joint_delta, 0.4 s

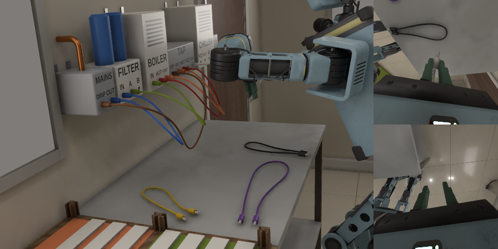R joints 129 76 -89 129 -79 98 -152, 370 -340 230, 0 1 -100, 44 -90 -1, 35. L joints 125 49 -90 119 105 -81 152, 425 155 216, -4 -24 -97, 99 -14 -1, 14. Torso joints 410. Base. Camera -552 1588 613, 66 -70 -28, -74 -67 -7

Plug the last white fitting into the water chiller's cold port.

R501500501500501501500500 L607337521348524310285486
